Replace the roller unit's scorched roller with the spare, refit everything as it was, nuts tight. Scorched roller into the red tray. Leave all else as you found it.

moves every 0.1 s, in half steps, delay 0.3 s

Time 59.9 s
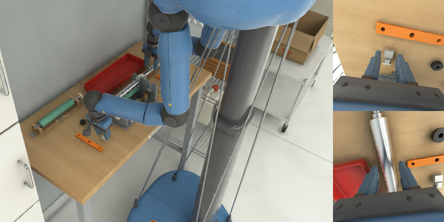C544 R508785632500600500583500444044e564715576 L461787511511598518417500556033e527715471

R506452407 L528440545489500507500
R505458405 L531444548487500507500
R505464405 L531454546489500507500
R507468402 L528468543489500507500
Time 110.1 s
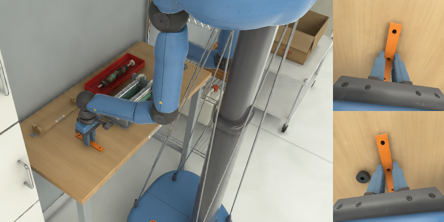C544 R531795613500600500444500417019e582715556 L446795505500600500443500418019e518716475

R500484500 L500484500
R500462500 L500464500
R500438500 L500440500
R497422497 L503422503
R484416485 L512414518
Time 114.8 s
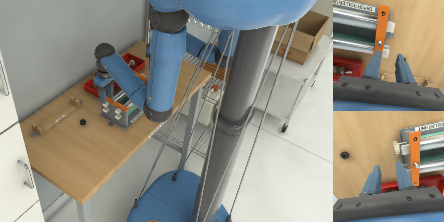C544 R511764596500600499443499418034e582716562 L461762537500600500443501418034e512716477

R565540572 L435544486
R563538572 L444542488
R550530559 L461536492
R533522538 L479526497
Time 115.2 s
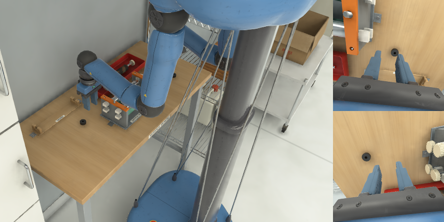C544 R528773615499600499443499418034e583715557 L443771533501600500443501418034e506716483

R518512518 L491514498
R508504507 L498504498
hold
hold
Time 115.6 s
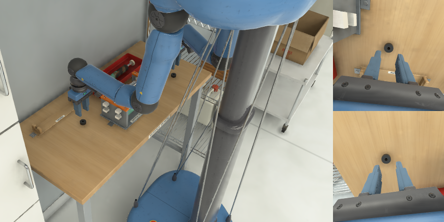C544 R537779625500600499444499417034e579716557 L436778532500600500443500418034e501715486

R498516500 L502516502
R498536502 L502536502
R500554502 L500556500
R500566502 L500568500
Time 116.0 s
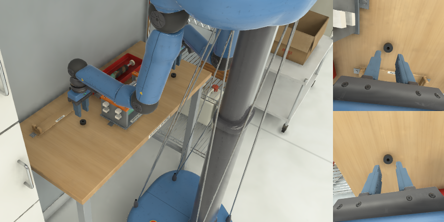C544 R537779626500600500443500418034e579716558 L435779532500600500443500418034e500715486

R500554500 L500556500
R500534498 L500534500
R500516498 L500514500
hold
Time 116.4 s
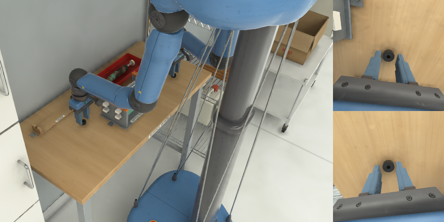C544 R537792626500600499443500418034e578716559 L436792532500600500443500418034e499715487

R502498500
R502498500500500500482 L500500500500498500482
L500500500
hold
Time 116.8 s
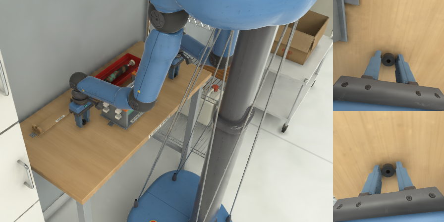C544 R537795626500600500444500417034e577716560 L436795532500600500443500418034e498714487

hold
hold
hold
hold
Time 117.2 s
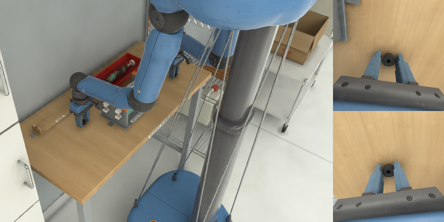C544 R537795626500600500444500417026e577716560 L436795532500600500444500417034e498714487

hold
R500486500 L500490500
R500468500 L500478500
R500444500 L500462500
R500428498500498500500 L502448500
R494430491500492500500 L502438500
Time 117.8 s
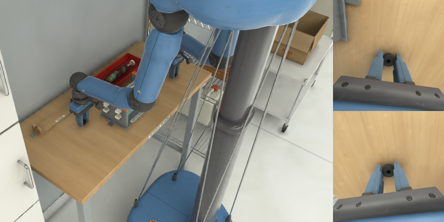C544 R537794626500600500444500417026e577716560 L436795532500600500444500417025e498715487

R484438481500482500500 L504436501
R465448463500462500500 L517438502500490500500
R449454446500444500500 L532440507500480500500
R442460435498434500500 L547444510500470500500
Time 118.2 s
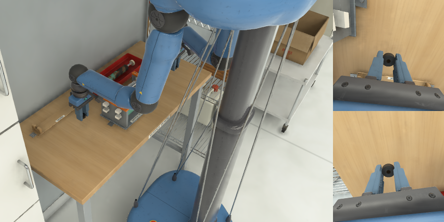C544 R537780625500600500446500416026e579716557 L436783532500600500444500417025e500715486

R439466430498430500500 L558452512500464498500
R437470428498428500500 L564462512500460498500
R435472428498426500500 L569468513500456498500
R433476429498426502500 L571474515500456500500
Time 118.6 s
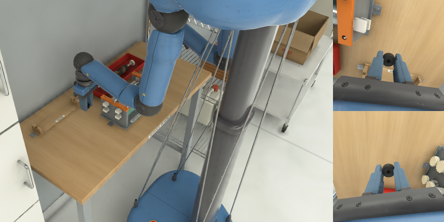C544 R528770616500600501474501403026e583715557 L441772533499600500453500412025e505716483

R435480428498428502500 L569478515500456500500
R438484432498432500500 L562486513500460498500
R445490438498440500500 L552494511502466498500
R459498456498456500500 L535502509502478500500
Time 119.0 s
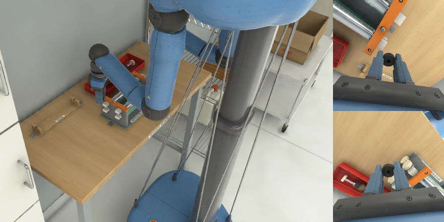C544 R513763599500600501535500406026e583716561 L457763537499600500487500401025e511716479

R476504475498474500500 L519508504500488500500
R489504488500488500500 L509506502
R495500497500496502500
hold
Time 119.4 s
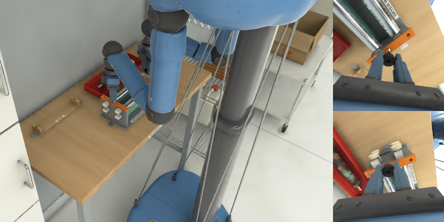C544 R502761586500600500572500430026e578716565 L468761539499600500512500401025e514716475

hold
R502510500 L500508498
R502518500 L500518498
R502520500 L500522498
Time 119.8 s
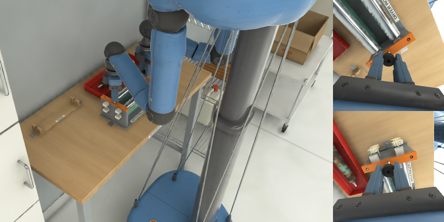C544 R500761584500600500576500434026e577716565 L470762539500600500514500401025e515716474

R500520500 L500520500
L500512500
R502504500
hold
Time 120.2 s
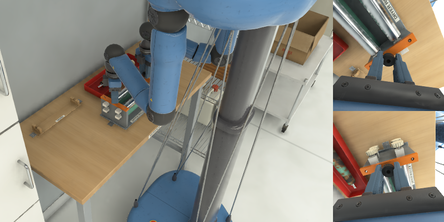C544 R500764584500600500575500434026e578716565 L469764539500600500514500401025e515716474

hold
R502504500500550498500 L502504500500550500500
R502504500500600498500 L502504500500598500500
R502504500500616500500 L502504500500616500500
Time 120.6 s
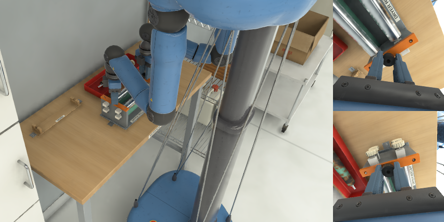C544 R500766584499600500575501434026e577716565 L469766539500600500514500401025e515716474

R502504500498616500500 L502504500500618498500
R502506500498618500500 L502504500500618498500
R502506500500618498500 L502504500500618500500
R502504500498618498500 L502504500500620500500
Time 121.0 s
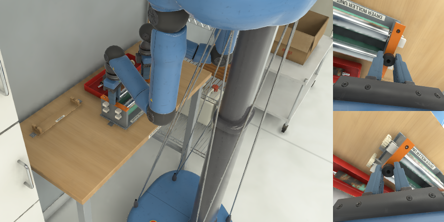C544 R500766584499600500516500401026e578716565 L469766539499600500447500415025e515716474

R502506500498620500500 L502504500500620500500
R502504500498620500500 L502504500498618500500
R502504500498618500500 L502504500498618500500
R502504500498618500500 L502504500500618500500
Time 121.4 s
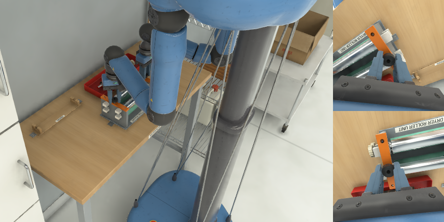C544 R500766584500600500442500419026e577716565 L469766539500600500403500477025e515716474

R502504500498618500500 L502504500500618500500
R502504500498618500500 L502504500500618500500
R502504500500618500500 L502504500500618500500
R502504500500618500500 L502504500500618500500
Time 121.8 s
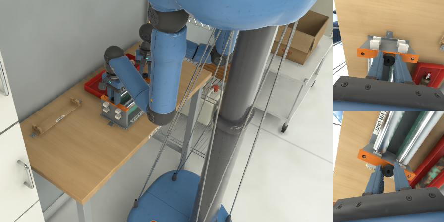C544 R500766584500600500400500506026e577716565 L469766539500600500428500570025e515716474

R502506500498620500500 L502504500500620500500
R502506500498620500500 L502504500500618500500
R502506500500610498510 L502506500500610500510
R502506500500568498507 L502506500500570500508
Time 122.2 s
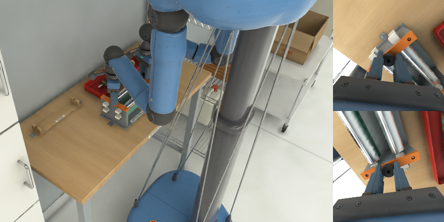C544 R500766584500600500441500581026e577716565 L469766539500600500509500600025e515716474

R502506500500524500500
hold
hold
R500498500 L500500500
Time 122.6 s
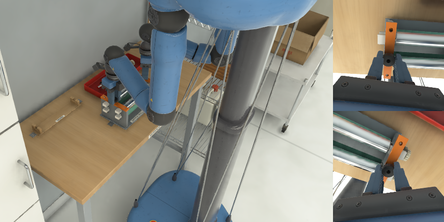C544 R500766584500600500501500600030e577716565 L469766539500600500566500575025e515716474

hold
hold
hold
R500500500500452500500 L500500500500452500500
R500500500500402500500 L500500500500402500500
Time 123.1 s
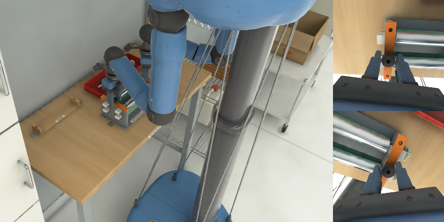C544 R500767584500600500502500600033e578716565 L469767539500600500567500575033e515716474

R500500500500384500500 L500498500500384500500
R500498500500382500500 L500498500500382500500
R500498500500382500500 L500500500500382500500
R500500500500382500500 L500500500500382500500
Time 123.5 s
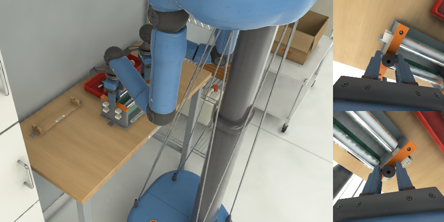C544 R500767584500600500466500594033e578716565 L469767539500600500536500593033e515716474

R500500500500382500500 L500500500500382500500
R500500500500384500500 L500498500500384500500
R500498500500384500500 L500498500500384500500
R500498500500382500500 L500500500500382500500
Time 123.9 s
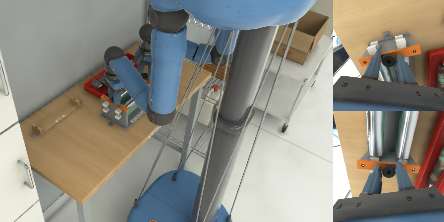C544 R500766584500600500402500521033e578716565 L469767539500600500440500580033e515716474

R500500500500382500500 L502500500500382500500
R500500500500382500500 L500500500500382500500
R500500500500382500500 L500500500500382500500
R500498500500382500500 L500498500500382500500
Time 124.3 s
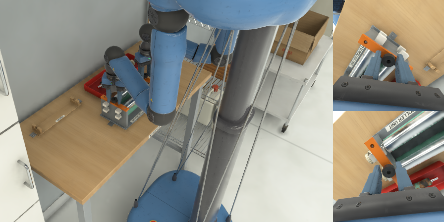C544 R500766584500600500422500437033e578716565 L469766539499600500400499503033e515716474

R500498500500384500500 L500498500502384500500
R500500500500384500500 L500500500502384500500
R500500500500382500500 L500500500500382500500
R500500500500382502500 L500498500500382500500
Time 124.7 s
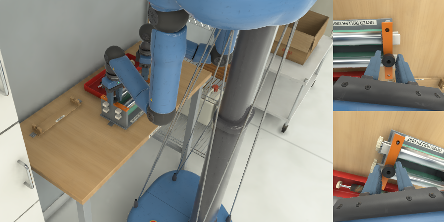C544 R500766584500600500501500400033e577716565 L469766539500600500435499424033e515716474

R500498500500382502500 L500498500500382500500
R502498500500382500500 L502500500500382500500
R500500500500382500500 L500500500500382500500
R500500500500382500500 L500500500500382500500
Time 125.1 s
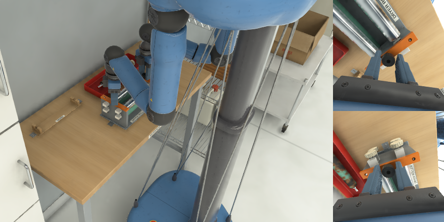C544 R500766584500600500579500438033e577716565 L469766539500600500519500402033e515716474

R500498500500384502500 L500498500500384500500
R500498500500384502500 L500498500500384500500
R500500500500382500500 L500500500500382502500
R500500500500390500483 L502500500500390502482
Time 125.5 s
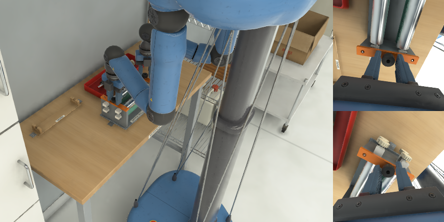C544 R500766584500600500597500523033e577716565 L469766539500600499589500454033e515716474

R500500500500432500500 L502500500500432500500
hold
hold
R502500500500500502500
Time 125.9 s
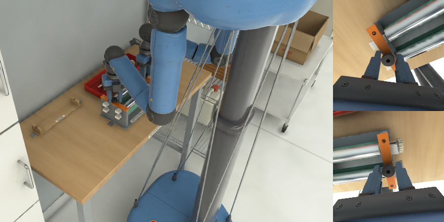C544 R500766585500600500550500587033e577716565 L470766539500600500594500533033e515716474

hold
R502500500500508500500 L500498500502508500500
R502500500500550500500 L500498500502550500500
R502500500500594500500 L500498500500594500500
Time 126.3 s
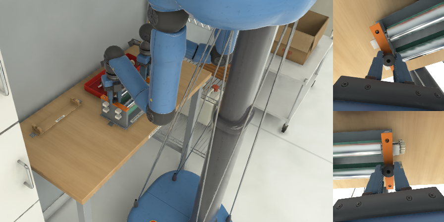C544 R500766584500600500546500589026e578716565 L469766539500600499593500537025e515716474

R502500500500614498500 L502498500500612500500
R502500500500618498500 L502498500500616500500
R502500500500618500500 L502498500500618500500
R502500500500618500500 L502498500500618500500
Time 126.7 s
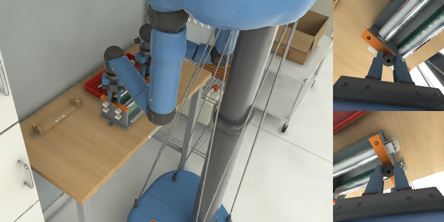C544 R500766584500600500582500558026e578716565 L469766539500600500600500490025e515716474

R502500500500618500500 L502498500500618500500
R502500500500616500500 L502500500500618500500
R502500500500618500500 L502500500500618500500
R502500500500618500500 L502500500500618500500
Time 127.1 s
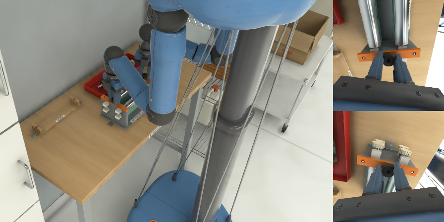C544 R500766584500600500596500472026e578716565 L469766539500600500555500416025e515716474

R502500500498618500500 L502500500500618500500
R502500500498618500500 L502500500500618500500
R502500500500618500500 L502500500500618500500
R502500500498616498500 L502500500500616500500
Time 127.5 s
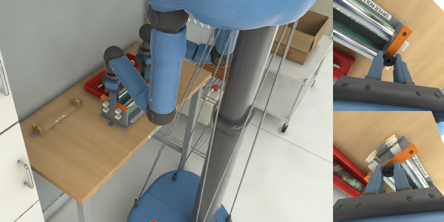C544 R500766584500600500538500408026e578716565 L469766539500600500468500405025e515716474

R502500500498616500500 L502500498500616500500
R502500500500618500500 L502500498500618500500
R502500500500618500500 L502500498500618500500
R502500500500618500500 L502500498500618500500
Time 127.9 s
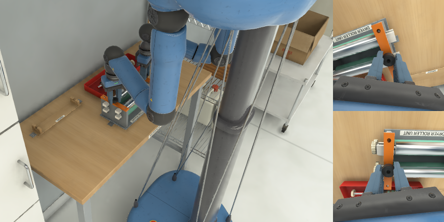C544 R500766584500600500452500412026e577716565 L469766539500600500406500465025e515716474

R502500500498618500500 L502500498500618500500
R502500500498618500500 L502500498500618500500
R502500500500618500500 L502500498500616500500
R502500500500618500500 L500500498500618500500
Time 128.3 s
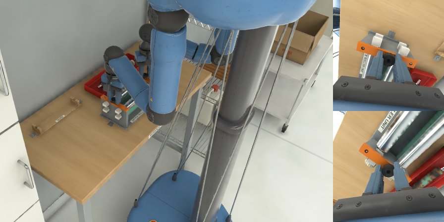C544 R500766585500600500401500483026e577716565 L469766539500600500415500552025e515716474

R502500500500616500500 L500500500500618500500
R502500500500618498500 L500500500500616500500
R502500500500618498500 L500500500500618500500
R502500500500610500510 L500500500500610500510
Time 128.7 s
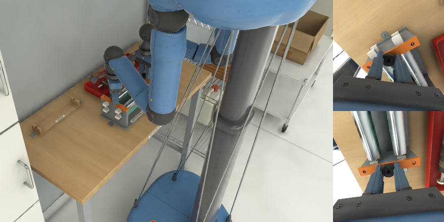C544 R500766585500600500425500567026e578716565 L469766539500600500487500599025e515716474

R502500500500568500507 L500500500500568500507
hold
hold
L500498500500500500500
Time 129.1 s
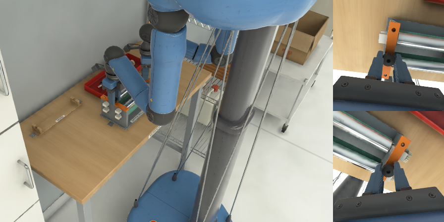C544 R500766584500600500498500600026e578716565 L469766539500600500564500577025e515716474

hold
hold
hold
hold
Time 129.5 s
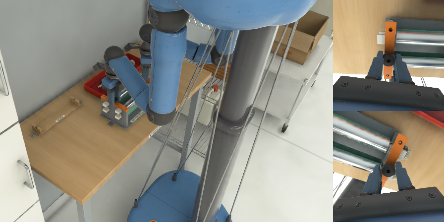C544 R501766584500600500502500600033e578716565 L469766539500600500567500574026e515716474

hold
R500498500500452500500 L500500500500450500500
R500498500500402500500 L500500500500400500500
R500500500500384500500 L500500500500384500500
R500500500500382500500 L500500500500384500500
R500500500500382500500 L500500500500384500500
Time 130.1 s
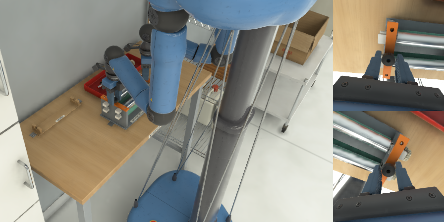C544 R501766584500600500487500599033e578716565 L469766539500600500555500584032e515716474

R500500500500382500500 L502500500500382500500
R500500498500382500500 L502500500500382500500
R500500498500384500500 L500500500500382500500
R500500500500384500500 L500500500500382500500
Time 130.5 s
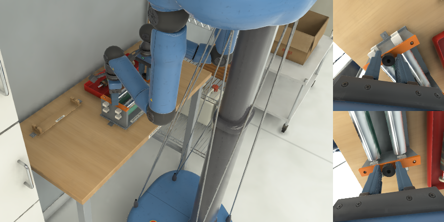C544 R500766584500600500415500552033e578716565 L469766539500600500470500595032e515716474

R500500500500382500500 L500500500500382500500
R500498500500382500500 L500498500500382500500
R500498500500382500500 L500498500500384500500
R500500500500382500500 L500500500500384500500
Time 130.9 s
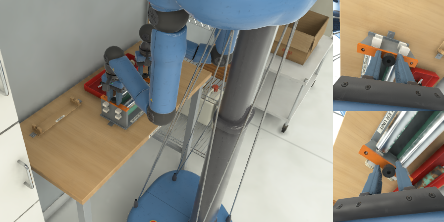C544 R500766584500600500406500466033e578716565 L469766539500600500407500536032e515716474

R500500500500384500500 L500500500500382500500
R500500500500384500500 L500500500500382500500
R500500500500382500500 L500500500500382500500
R500500500500382500500 L500500500500382500500
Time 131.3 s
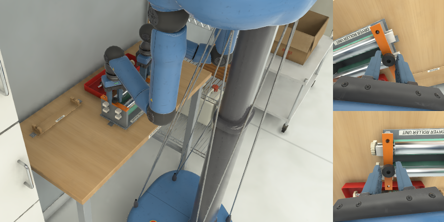C544 R500766584500600500468500405033e578716565 L469766539500600500414500449032e515716474

R500498500500382500500 L500500500500384500500
R500498500500382502500 L500498500500384500500
R500500500500382502500 L500498500500382500500
R502500500500382500500 L500500500500382500500
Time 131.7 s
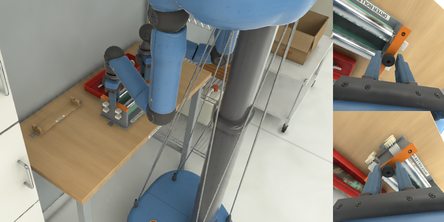C544 R500766584500600500554500416033e577716565 L469766539500600500486500401032e515716474

R500500500502384500500 L502500500500382500500
R500500500500384502500 L500500500500382502500
R500500500500382500500 L500500500500382502500
R500498500500382500500 L500500500502384500500
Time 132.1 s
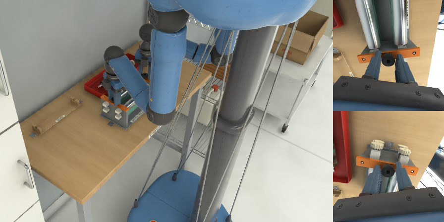C544 R500766584500600499600500490033e577716565 L469766539500600499568500427032e515716474

R500498500500390500483 L500498500502392500483
R500500500500432500500 L500498500500432500500
L502500500500476500500
hold
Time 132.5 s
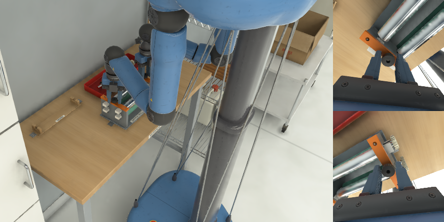C544 R500766584500600500570500571033e577716565 L469766539500600500600500508032e515716474

hold
hold
R500500500500508502500 L502500500500508500500
R500500500500548500500 L502500500500550500500
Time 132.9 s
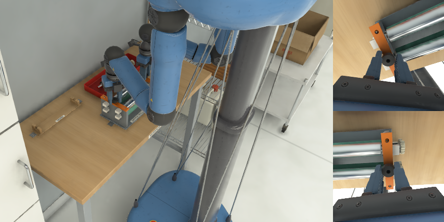C544 R500766584500600500546500589026e577716565 L469766539500600500593500538026e515716474

R500500500500594500500 L502500500500594500500
R500500500500614500500 L502500500500614500500
R500500500500618500500 L502500500500620500500
R502500500500618500500 L502500500498620500500
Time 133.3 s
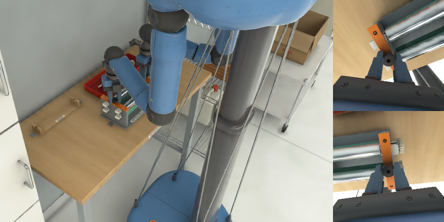C544 R500766584500600500559500581026e577716565 L469766539500600500597500523025e515716474

R502500500500618500500 L502500500498620500500
R502500500500618500500 L502500500500620500500
R502500500500616500500 L502500500500618500500
R502500500500616500500 L502500500500616500500
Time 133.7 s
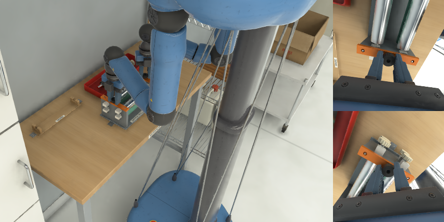C544 R500766584500600500599500516026e577716565 L469766539500600500586500449025e515716474

R502500500500618500500 L502500500500618500500
R502500500500618500500 L502500500500618500500
R502500500500618500500 L502500500500618500500
R502500500500618500500 L502500500500618500500
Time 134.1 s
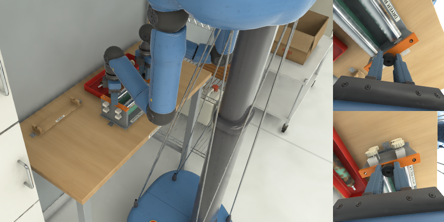C544 R500766584500600500567500426026e578716565 L469767539500600500502500400025e515716474

R504500499500618500500 L502500500500618500500
R504500499500618500500 L502500500498616500500
R504500499498618500500 L502500500500616500500
R504500499498616500500 L502500498500618500500
